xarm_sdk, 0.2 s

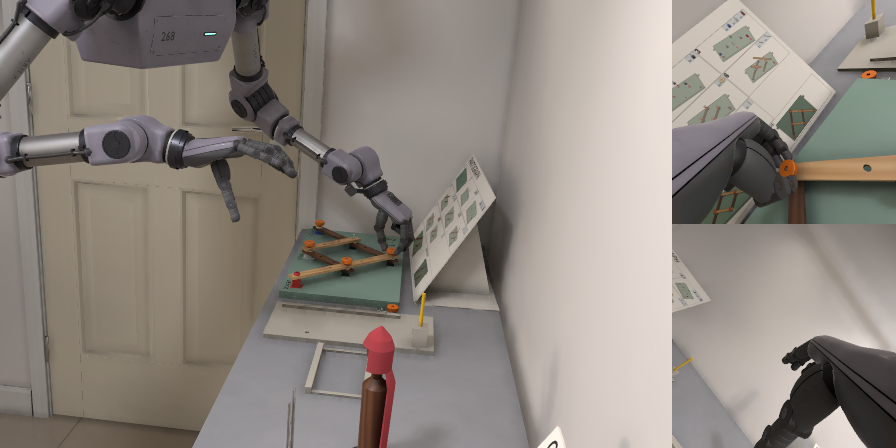R 351 -149 346, 70 8 -71, 60 48 64, 96, tips 15 -12 123, 26 105 124, 5 106 125, -16 106 122, -40 102 103. L 329 471 64, -1 1 -100, -100 -6 1, 18, tips 15 -30 124, 22 -64 125, 5 -63 125, -12 -42 56, -28 -40 51. Base. Camera 1007 -1144 690, -44 84 -31, 88 48 6
right.set_servo_cartesian([350.9, -148.7, 345.8, 137.7, 16.9, 114.1])
right.set_gripper_position(850)
right.move_thumb(15.0, -12.1, 123.1)
right.move_index(25.9, 105.5, 124.4)
right.move_middle(5.0, 106.4, 125.3)
right.move_ring(-16.1, 106.2, 121.7)
right.move_little(-39.7, 102.0, 103.2)
left.set_servo_cartesian([328.5, 470.7, 63.5, 179.4, 0.6, -86.8])
left.set_gripper_position(163)
left.move_thumb(15.0, -30.5, 123.6)
left.move_index(22.0, -64.3, 125.5)
left.move_middle(5.0, -63.5, 124.7)
left.move_ring(-11.7, -42.1, 56.1)
left.move_little(-27.6, -39.5, 51.3)
base.move(0.0, 0.0, 0.0)

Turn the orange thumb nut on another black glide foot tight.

right.set_servo_cartesian([350.8, -149.1, 345.8, 137.7, 16.9, 114.1])
right.move_index(25.9, 105.4, 124.4)
right.move_middle(5.0, 106.3, 125.3)
right.move_ring(-16.1, 106.2, 121.8)
left.set_servo_cartesian([328.4, 470.8, 62.7, 179.2, -0.1, -107.3])
left.set_gripper_position(32)
left.move_thumb(15.9, -40.9, 120.6)
left.move_index(21.5, -56.8, 123.3)
left.move_middle(5.0, -58.9, 122.7)
left.move_ring(-11.6, -42.5, 55.6)
left.move_little(-27.5, -39.8, 51.0)
base.move(-0.2, -0.3, 0.0)
